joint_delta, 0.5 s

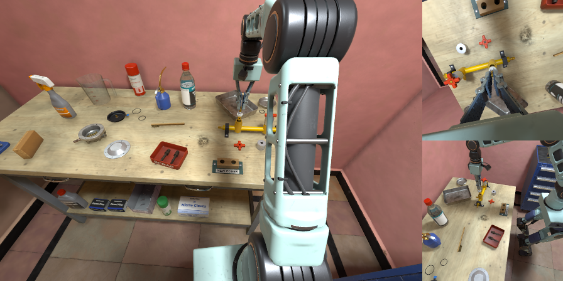R joints 5 32 -1 74 1 73 3, 593 -57 165, 0 0 -100, 16 99 0, 6. Torso joints 354. Camera 0 128 591, 68 -6 -73, -9 -100 0

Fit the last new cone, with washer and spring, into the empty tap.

R500504500513500484500494
